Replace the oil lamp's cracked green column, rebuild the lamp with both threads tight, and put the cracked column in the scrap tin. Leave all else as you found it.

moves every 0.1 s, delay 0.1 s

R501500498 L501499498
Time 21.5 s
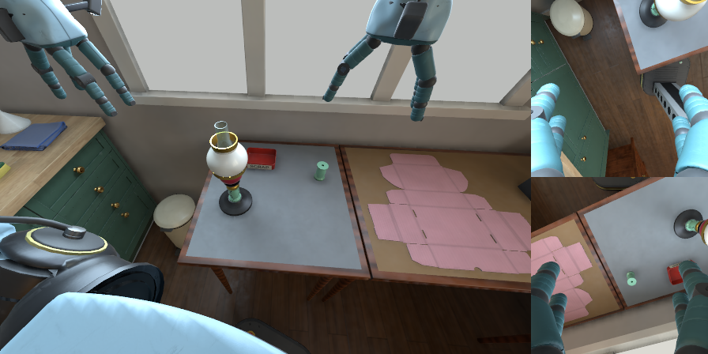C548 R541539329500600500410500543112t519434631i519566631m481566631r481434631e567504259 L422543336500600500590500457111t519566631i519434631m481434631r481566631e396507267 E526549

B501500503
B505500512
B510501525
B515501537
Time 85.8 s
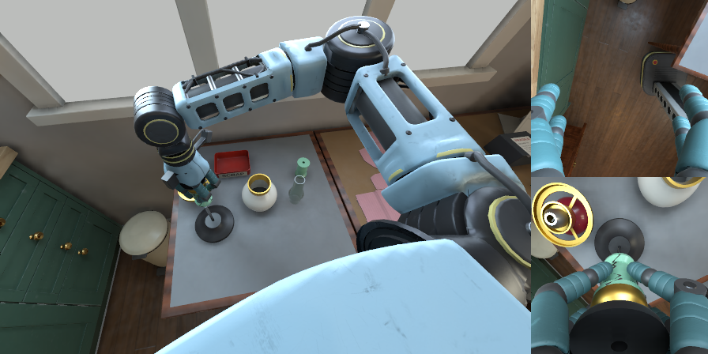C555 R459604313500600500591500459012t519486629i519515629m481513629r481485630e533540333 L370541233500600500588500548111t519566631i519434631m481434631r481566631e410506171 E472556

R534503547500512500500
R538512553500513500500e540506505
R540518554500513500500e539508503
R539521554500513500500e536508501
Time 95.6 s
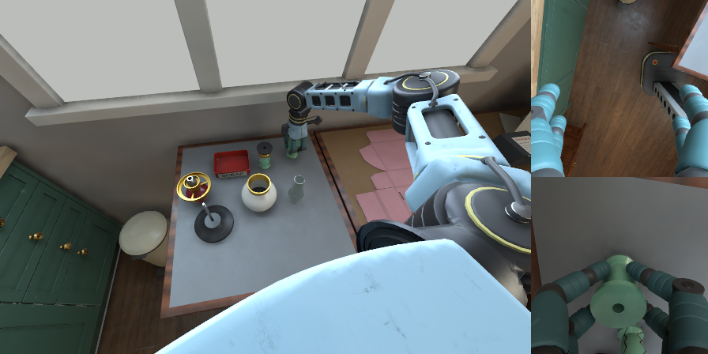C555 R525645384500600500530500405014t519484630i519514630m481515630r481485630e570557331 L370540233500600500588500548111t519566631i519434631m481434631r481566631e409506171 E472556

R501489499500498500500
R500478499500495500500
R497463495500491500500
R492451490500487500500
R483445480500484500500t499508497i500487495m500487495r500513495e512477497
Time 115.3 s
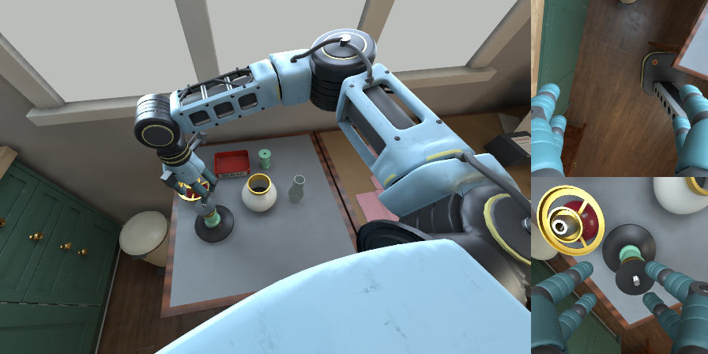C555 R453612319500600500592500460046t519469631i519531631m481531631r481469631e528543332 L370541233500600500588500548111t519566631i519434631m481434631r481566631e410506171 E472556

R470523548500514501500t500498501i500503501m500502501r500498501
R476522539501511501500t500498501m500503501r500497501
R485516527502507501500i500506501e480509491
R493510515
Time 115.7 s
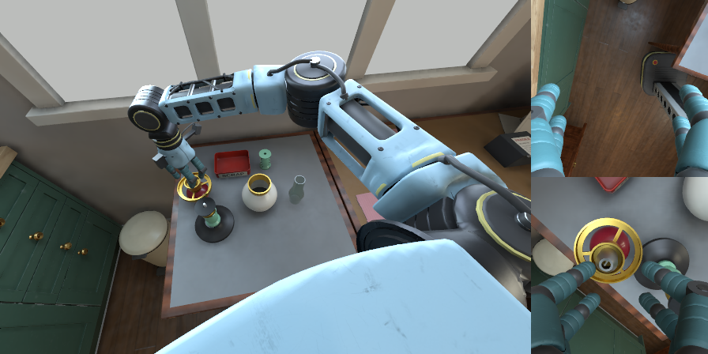C555 R443619334501600499585499447045t519469631i519530631m481530631r481470631e520549328 L370541233500600500588500548111t519566631i519434631m481434631r481566631e410506171 E472556

hold
hold
hold
hold
R500510500
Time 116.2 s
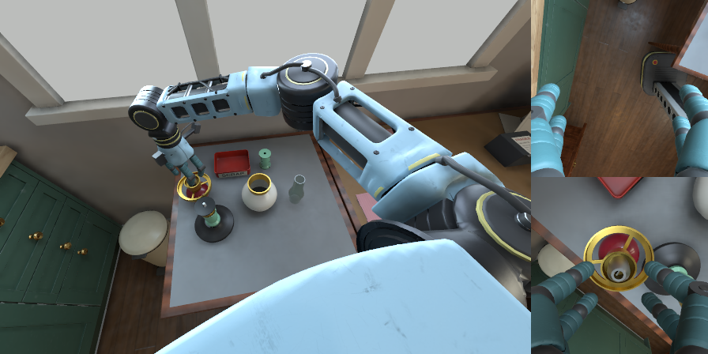C555 R442620337500600500584500445048t519468631i519532631m481531631r481468631e517550327 L370540233500600500588500548111t519566631i519434631m481434631r481566631e410505171 E472556

R500521500
R500530499
R501533499t500505500i500495500m500495500r500505500
R501529499
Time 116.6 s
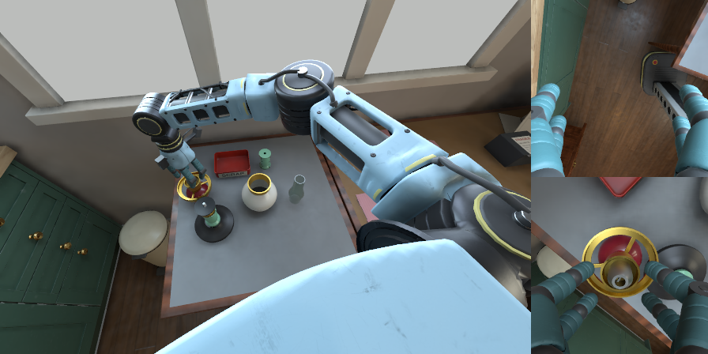C555 R441625337500600500584500445048t519468631i519532631m481531631r481468631e516553326 L370540233500600500588500548111t519566631i519434631m481434631r481566631e410505171 E472556

R502522500t500511500i500490500m500489500r500511500
R502513499t500503500i500497500m500497500r500503500
Rt500506498i500492498m500492498r500509498
Rt500509497i500486496m500485495r500514495
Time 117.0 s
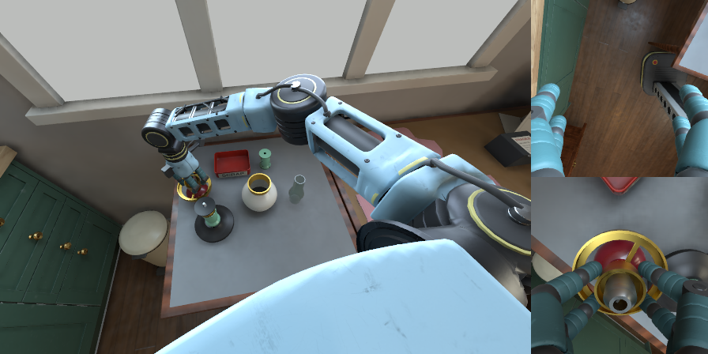C555 R442633337500600500584500445032t519477631i519525631m481524631r481476631e515557325 L370540233500600500588500548111t519566631i519434631m481434631r481566631e410505171 E472556

Rt500508498i500488497m500487496r500513496
Rt500507498i500487497m500487496r500513496
Rt500507498i500487496m500486496r500514496
hold
hold
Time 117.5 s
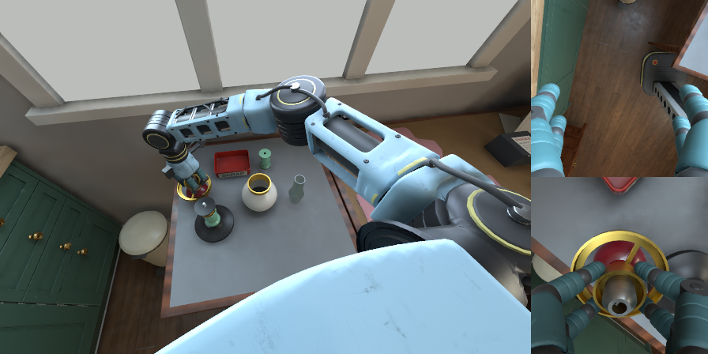C555 R442634337500600500584500445027t519479630i519522630m481521630r481479630e515558325 L370540233500600500588500548111t519566631i519434631m481434631r481566631e410505171 E472556

R501490500500498500500m500487496
R502479499500496500500
R502465499500493500500t499508497i500486495m500486495r500515495
R504453497500490500500t499510497i500484495m500484494r500517494e507475505 Le499499501
R506444493499488500500t499511496i500482493m500481493r500519493e510471506
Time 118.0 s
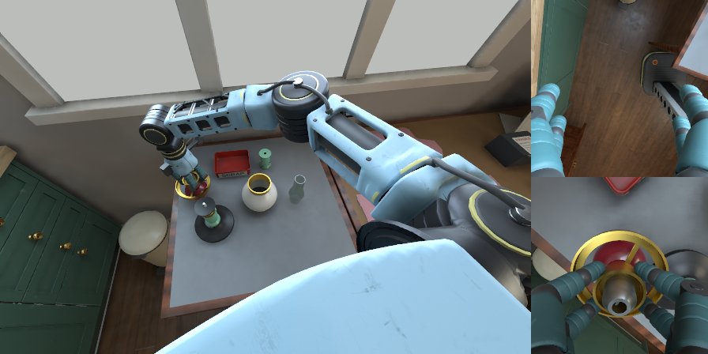C555 R442629336500600501586500449027t519479630i519522630m481521630r481479630e516555326 L370540233500600500588500548111t519566631i519434631m481434631r481566631e410505171 E472556

R509439487499487500500t500512496i500481493m500480492r500520492e511467506
R513439482500487500500
R516441476500486500500
R521445469500486500500
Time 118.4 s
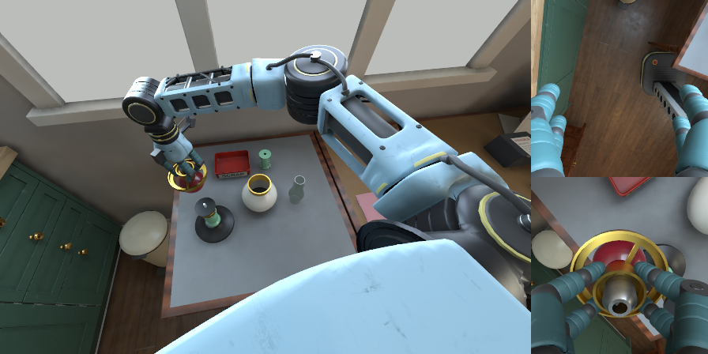C555 R443614334500600500591500459026t519479630i519521630m481521630r481479630e520546328 L370541233500600500588500548111t519566631i519434631m481434631r481566631e410506171 E472556

R526451463499486500500
R529461458499486500500e523477504
R531471456499486499500
R527485462500487499500
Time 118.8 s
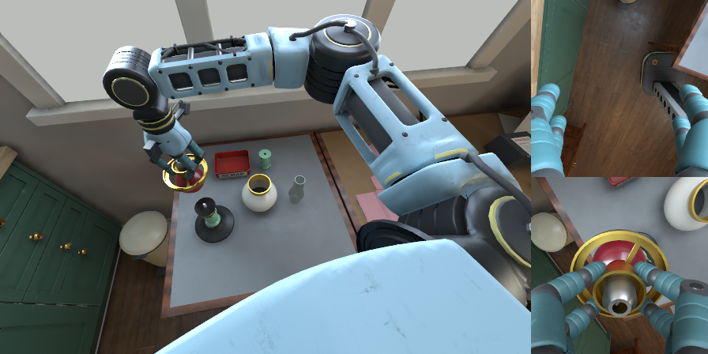C555 R449597324499600501596501474026t519480630i519521630m481521630r481479630e527538330 L370541233500600500588500548111t519566631i519434631m481434631r481566631e410506171 E472556

R521498470500487499500
R513509482499489499500
R507513491499492499500
R503511496
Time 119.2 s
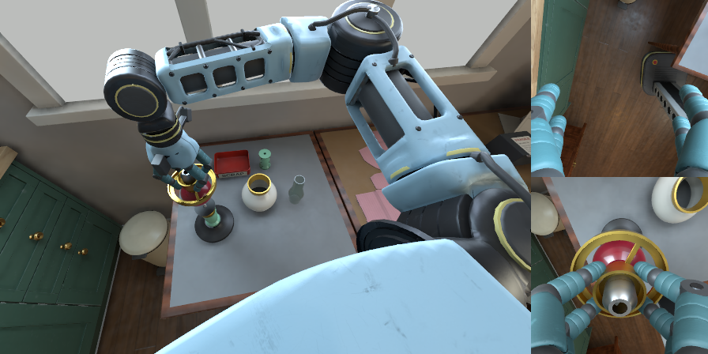C555 R457593312500600501600500490026t519480630i519521630m481521630r481479630e532535332 L370541233500600500588500548111t519566631i519434631m481434631r481566631e410506171 E472556

hold
hold
hold
hold
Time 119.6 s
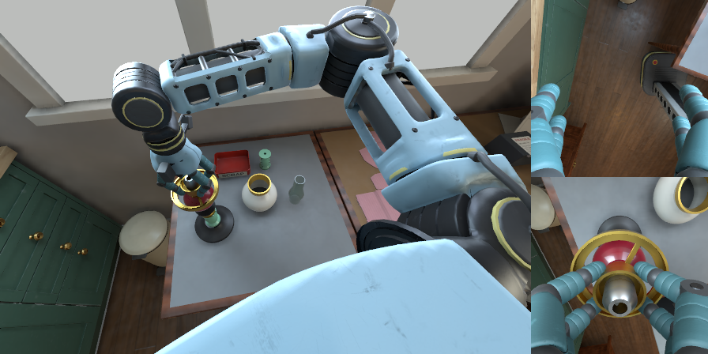C555 R458596311501600500600499494026t519480630i519521630m481521630r481479630e532537331 L370541233500600500588500548111t519566631i519434631m481434631r481566631e410506171 E472556

hold
R502500500
R502502500
R502504499
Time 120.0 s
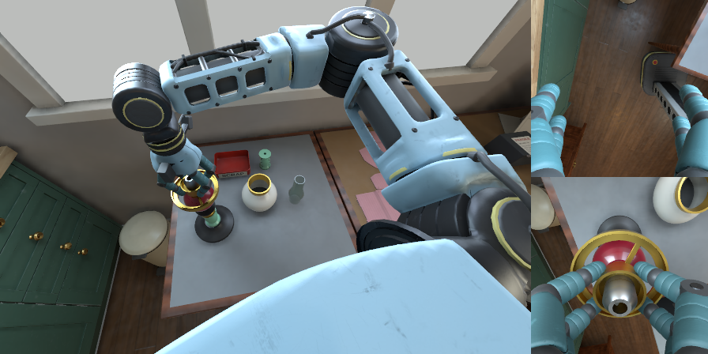C555 R458596311501600500600499494026t519480630i519521630m481521630r481479630e532537332 L370541233500600500588500548111t519566631i519434631m481434631r481566631e410506171 E472556

R502505499
R502506499
R502506499
R502506499
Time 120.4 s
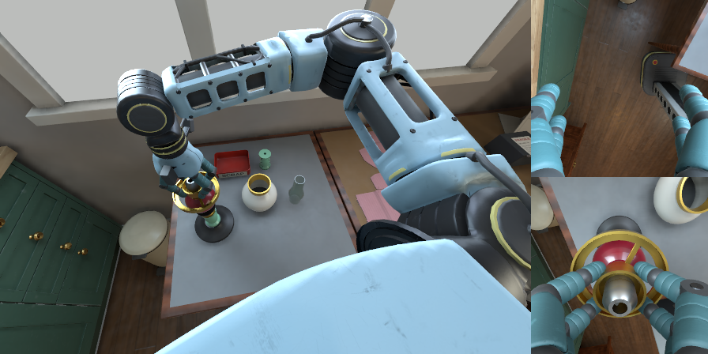C555 R458599311501600500600499494026t519480630i519521630m481521630r481479630e532538332 L370541233500600500588500548111t519566631i519434631m481434631r481566631e410506171 E472556

R501506499
R501505500500500501500
hold
hold
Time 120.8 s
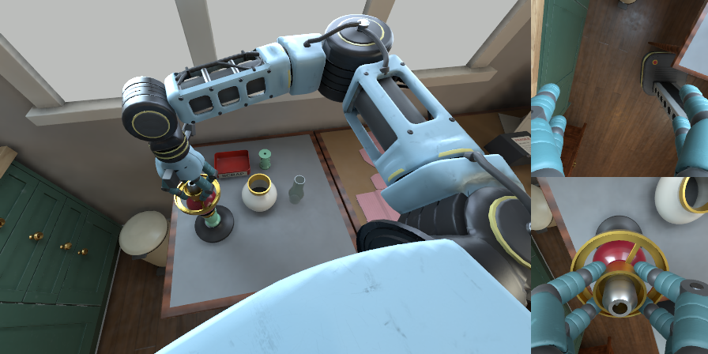C555 R458601311500600500600500494025t519480630i519521630m481521630r481479630e531539332 L370541233500600500588500548111t519566631i519434631m481434631r481566631e410506171 E472556

hold
hold
R501500500500513500500
R501500500500529500500e499496499
R501500500500547500500
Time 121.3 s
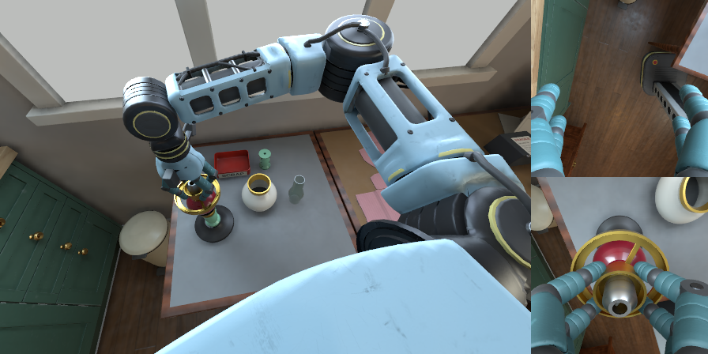C555 R458601312500600500600500491025t519480630i519521630m481521630r481479630e531539332 L370541233500600500588500548111t519566631i519434631m481434631r481566631e410506171 E472556

R501500500500560500500t499510497i501480493m501481493r501519493
R501500499500568500500e500494499
R501500499500572500500
R501500499500573500500e499491498
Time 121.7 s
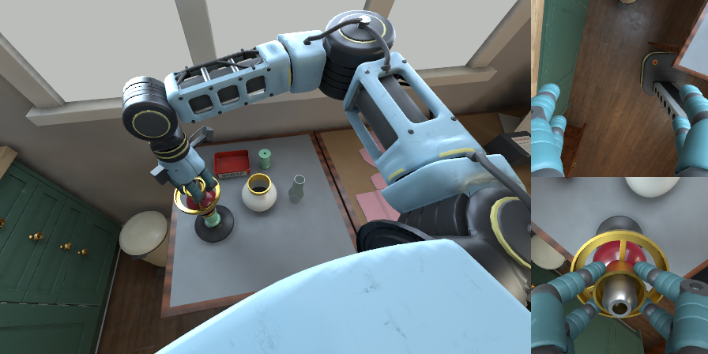C555 R458601312500600500577500436025t519480630i519521630m481521630r481479630e531538332 L370541233500600500588500548111t519566631i519434631m481434631r481566631e410506171 E472556

R501500500500573500500
R501500499500573500500
R501500500500573500500e499492498
R501500500500573500500
